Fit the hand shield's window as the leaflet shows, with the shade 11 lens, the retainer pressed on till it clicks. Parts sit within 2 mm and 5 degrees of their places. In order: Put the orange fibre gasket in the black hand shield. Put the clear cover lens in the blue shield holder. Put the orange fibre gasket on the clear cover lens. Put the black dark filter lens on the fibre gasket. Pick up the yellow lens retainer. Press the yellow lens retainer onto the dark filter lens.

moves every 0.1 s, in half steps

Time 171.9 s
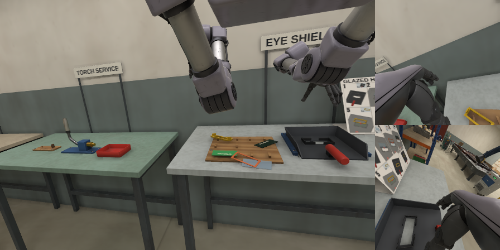C515 R638542452499599516574511434096t515488623i526605624m505606625r484606622l460602603e595505385 L522510483513597520522517404096t515512623i526395624m505394625r484394622l460398603e522518387

hold
B499499502
B497498508
B493495516
B489492525
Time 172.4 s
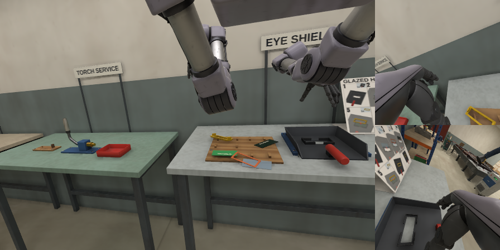C515 R636542453499599516575511435096t515488623i526605624m505606625r484606622l460602603e594505385 L519510481513597521524517405096t515512623i526395624m505394625r484394622l460398603e522518385

B485490533
B483488540
B480485547
B477482555
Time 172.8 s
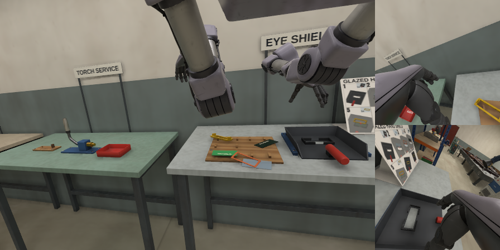C515 R624542455497599515583511445096t515488623i526605624m505606625r484606622l460602603e590504382 L504510468510597522536517408096t515512623i526395624m505394625r484394622l460398603e518518373

B475481560
B473479565
B471478570
B469476574
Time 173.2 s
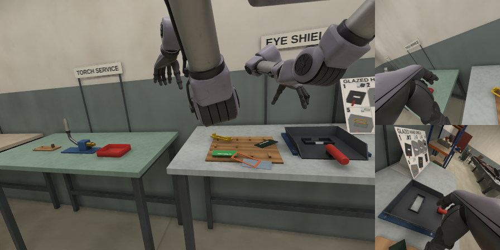C515 R604542454494599514592511462096t515488623i526605624m505606625r484606622l460602603e585504377 L484510445506597524553517417096t515512623i526395624m505394625r484394622l460398603e516518354

B468475578
B467474580
B466473581
B465472584
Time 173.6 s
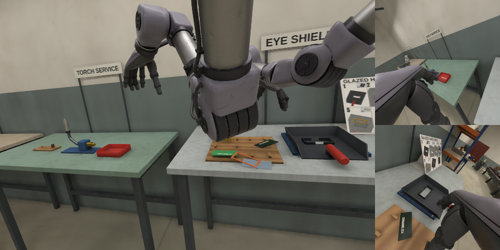C515 R580542449491599513598511485096t515488623i526605624m505606625r484606622l460602603e580504369 L466510410500597524571517432096t515512623i526395624m505394625r484394622l460398603e519518330

B466473583
B467474582
B467474581
B467475577
